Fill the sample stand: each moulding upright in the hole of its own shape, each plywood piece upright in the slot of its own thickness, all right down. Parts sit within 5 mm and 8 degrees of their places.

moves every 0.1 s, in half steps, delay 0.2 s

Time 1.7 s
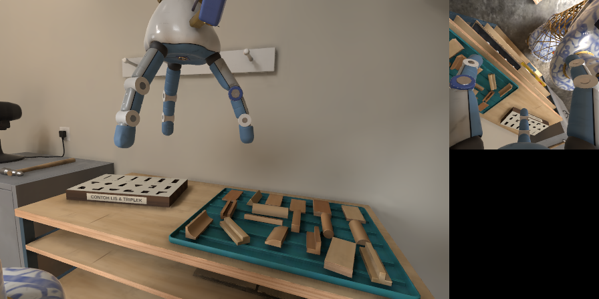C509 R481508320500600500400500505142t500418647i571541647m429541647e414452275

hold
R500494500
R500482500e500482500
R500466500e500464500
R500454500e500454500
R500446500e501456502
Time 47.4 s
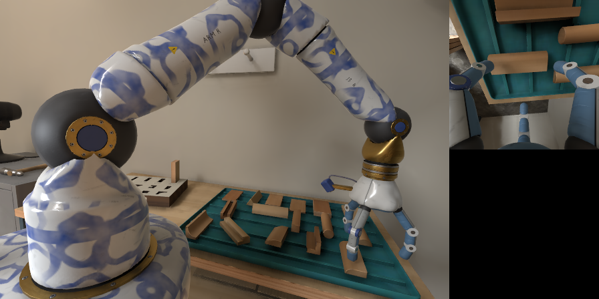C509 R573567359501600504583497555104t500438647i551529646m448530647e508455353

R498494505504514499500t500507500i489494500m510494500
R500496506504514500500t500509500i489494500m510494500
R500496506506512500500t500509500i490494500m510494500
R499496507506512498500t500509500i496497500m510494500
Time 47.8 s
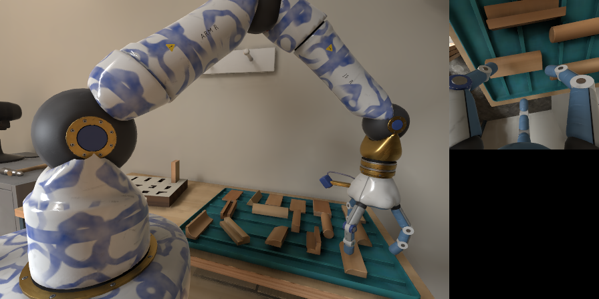C509 R572566360502600507588495548084t500444647i540523646m458524647e507454352

R498496505504512499500t500510500i496498500m505498500
R497496508504512500500t500512500i497498500m504498500
R499496507506512500500t500508500i499500500m501500500
R499498507506512500500t500502500i494497499m507496499
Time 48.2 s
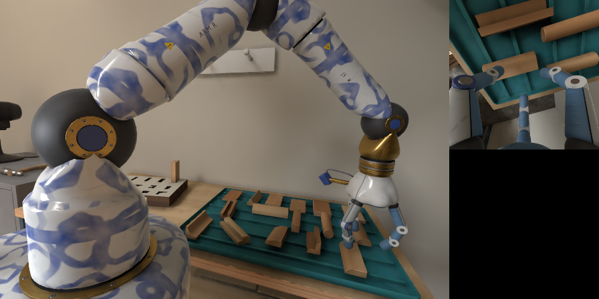C509 R572565361504599510592493539064t500456647i533519646m468519647e506453352

R499498507506512500500t500502500i499499500m501499500
R499498509504512500500i499499500m501499500
R497498508504512500500t500506499i496497499m504498499
R497498510506512500500t500502500i501500500m499501500
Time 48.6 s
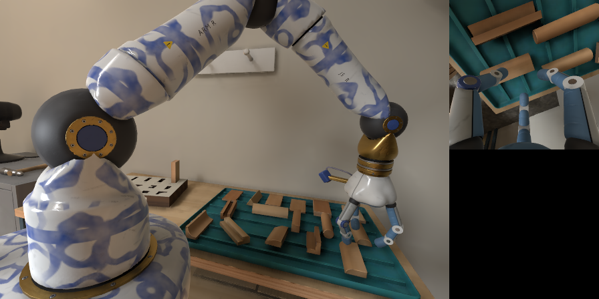C509 R572565363505599515595491529054t500462647i529517646m471517646e505452351

R497498510506512500500t500502500i498499500m502499500
R498498512506512500500i502502501m497502501
R497500514504512500500
R496500517504510499500m498501500
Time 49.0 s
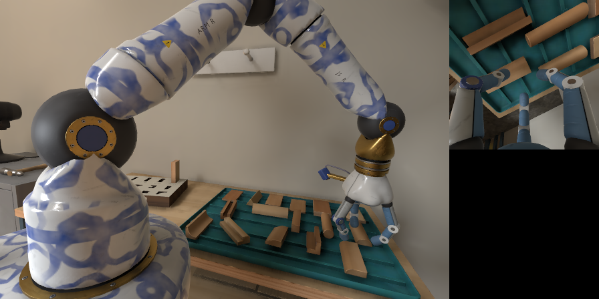C509 R572565365506598518597490521051t500465646i528516646m472516646e505451351

R495502519
R494502522i501500500
R494502524
R497502519
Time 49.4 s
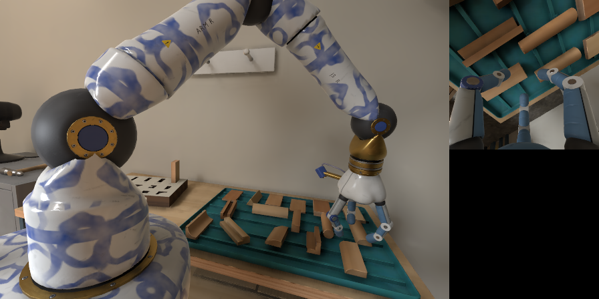C509 R571565369508598520598489516053t500465646i529517647m470517647e504451351

hold
hold
hold
R501512497501502502500
R503526497499504503500
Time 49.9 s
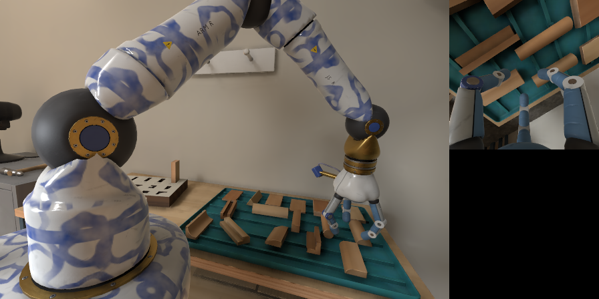C509 R570565372508598519598489516053t500465646i530517647m470517647e503451353

R504536499498504501500
R502540499500504500500
R502534499
R500526500
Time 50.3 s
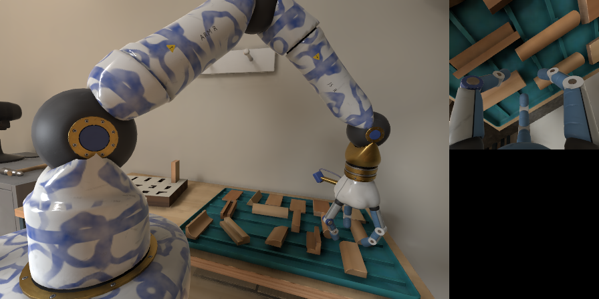C509 R571570372507598519599490514053t500465646i530517647m470517647e506454354

R500512500
hold
hold
R500502500t500502500i497499500m502499500
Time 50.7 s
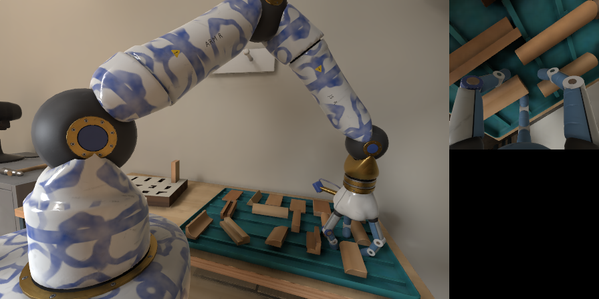C509 R571575371508598519599490513053t500465646i530517647m470517646e508457354

Rt500504500i496498500m503498500
hold
Rt500504500i496497500m503497500
Rt500504500i496497500m503498500
Rt500504500m503498500
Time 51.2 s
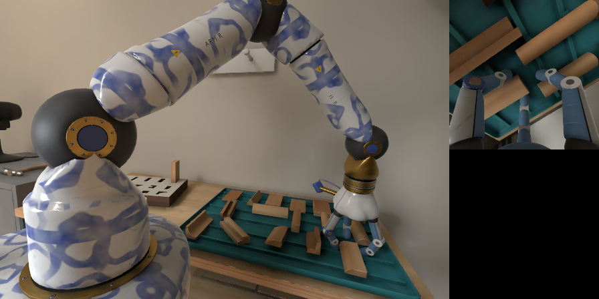C509 R571575371508598519599490513046t500469646i527516647m473516646e508457354

Rt500499500i499500500m500500501
Rt500501500i498499499m502498500
Ri498499499m502498499
Rt500503499i497498499m503498499
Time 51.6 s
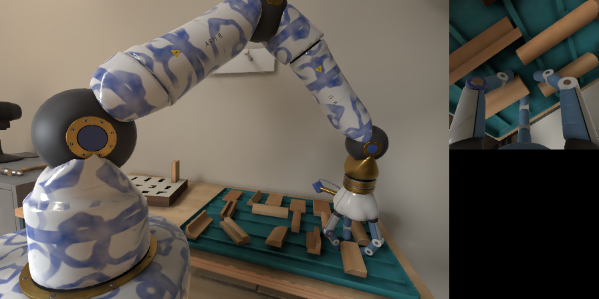C509 R571575371508598519599490513041t500471646i524514647m475515646e508457354

hold
hold
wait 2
R500484500
R500468500
